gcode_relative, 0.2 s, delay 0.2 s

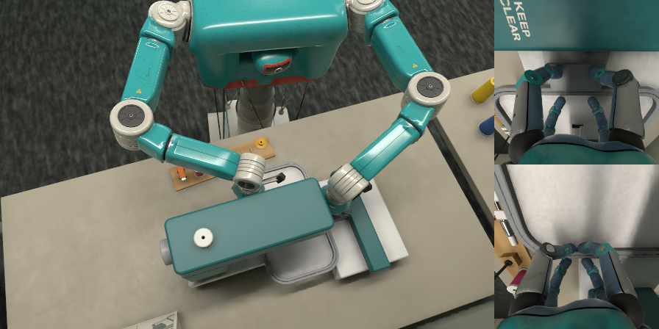R 490 -102 81, 1 1 -100, 81 -58 1, 17, tips 0 -11 122, 12 0 122, 0 20 122, -20 0 122. L 545 115 94, 0 1 -100, 57 82 0, 56, tips 0 35 123, 35 0 123, 0 -35 123, -35 0 123. Base. Camera 775 -164 1066, -37 7 -93, 12 99 2

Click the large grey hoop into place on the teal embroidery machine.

T1 G91 G1 X0.0 Y0.0 Z0.0 A0.0 B0.0 C0.0 S2.1
T1 M100 (index) 0.0 0.0 -1.0
T1 M100 (middle) 0.0 0.0 -1.0
T2 G91 G1 X0.0 Y-0.1 Z-0.5 A-0.3 B0.2 C0.0 S57.1
